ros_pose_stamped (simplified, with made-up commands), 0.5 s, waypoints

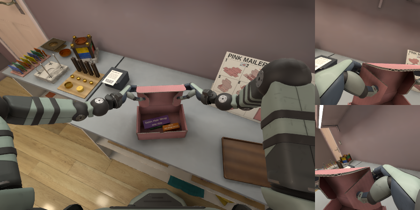R 569 -97 184, 0 91 -42, 100 0 -1, 31, tips 11 15 104, 17 56 105, 3 61 106, -11 64 103. L 558 67 187, 9 -90 -43, -100 -9 -1, 30, tips 12 -18 104, 18 -60 105, 4 -60 105, -10 -62 102. Base. Head 0 54. Camera 128 0 710, 58 0 -82, 0 -100 0
right_pose: {position: {x: 0.5688, y: -0.0971, z: 0.1835}, orientation: {x: -0.599, y: -0.594, z: -0.376, w: 0.383}}
right_gripper: {position: 0.0311}
right_thumb: {thumb_x: 0.0111, thumb_y: 0.0152, thumb_z: 0.1040}
right_index: {index_x: 0.0174, index_y: 0.0565, index_z: 0.1054}
right_middle: {middle_x: 0.0031, middle_y: 0.0613, middle_z: 0.1055}
right_ring: {ring_x: -0.0105, ring_y: 0.0637, ring_z: 0.1025}
left_pose: {position: {x: 0.5581, y: 0.0667, z: 0.1871}, orientation: {x: 0.622, y: -0.572, z: 0.397, w: 0.357}}
left_gripper: {position: 0.0296}
left_thumb: {thumb_x: 0.0118, thumb_y: -0.0175, thumb_z: 0.1044}
left_index: {index_x: 0.0176, index_y: -0.0596, index_z: 0.1055}
left_middle: {middle_x: 0.0037, middle_y: -0.0598, middle_z: 0.1052}
left_ring: {ring_x: -0.0101, ring_y: -0.0617, ring_z: 0.1022}
base: {forward: 0.0000, left: 0.0000, turn_left: 0.000}
head: {pan: 0.000, tilt: 0.949}

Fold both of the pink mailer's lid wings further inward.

right_pose: {position: {x: 0.5760, y: -0.0811, z: 0.1834}, orientation: {x: -0.600, y: -0.593, z: -0.377, w: 0.383}}
right_gripper: {position: 0.0241}
right_thumb: {thumb_x: 0.0125, thumb_y: 0.0112, thumb_z: 0.1043}
right_index: {index_x: 0.0174, index_y: 0.0460, index_z: 0.1056}
right_middle: {middle_x: 0.0032, middle_y: 0.0501, middle_z: 0.1056}
right_ring: {ring_x: -0.0105, ring_y: 0.0523, ring_z: 0.1025}
left_pose: {position: {x: 0.5661, y: 0.0522, z: 0.1874}, orientation: {x: 0.623, y: -0.571, z: 0.398, w: 0.357}}
left_gripper: {position: 0.0240}
left_thumb: {thumb_x: 0.0130, thumb_y: -0.0135, thumb_z: 0.1041}
left_index: {index_x: 0.0176, index_y: -0.0485, index_z: 0.1056}
left_middle: {middle_x: 0.0037, middle_y: -0.0503, middle_z: 0.1053}
left_ring: {ring_x: -0.0100, ring_y: -0.0521, ring_z: 0.1022}
base: {forward: 0.0000, left: 0.0001, turn_left: 0.000}
head: {pan: -0.012, tilt: 0.947}
